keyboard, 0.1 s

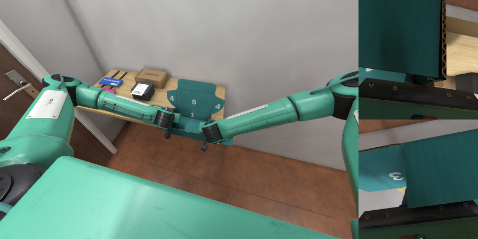R 167 563 407, 16 73 67, -97 0 24, 12. L -31 553 478, 18 70 69, -97 0 25, 9. Base. Head 15 51. Camera 585, 0 78 63, 100 0 0

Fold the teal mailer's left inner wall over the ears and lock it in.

L> d1 x1
